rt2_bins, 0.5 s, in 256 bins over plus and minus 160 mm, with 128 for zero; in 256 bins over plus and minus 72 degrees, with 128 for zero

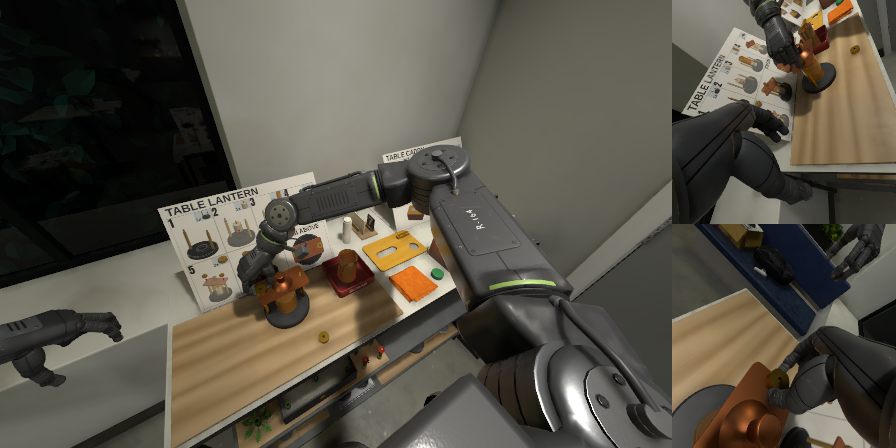R 483 -36 136, 0 0 -100, -8 100 0, 10, tips 12 24 104, 13 57 105, 5 37 55, -8 33 51, -17 33 45. L 440 235 206, -1 -1 -100, -52 85 0, 60, tips 13 -3 105, 20 -76 105, 5 -76 105, -9 -34 55, -18 -33 50. Base. Camera 128 -40 592, 67 -37 -64, -49 -87 0

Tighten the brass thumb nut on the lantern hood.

0 128 128 128 127 128 79 255 128 123 130 127 134 130 128 129 126 128 128 127 128 129 127 128 128 128 128 128 128 63 128 128 128 128 128 128 128 128 128 128 128 128 128 128 128 128 128 128
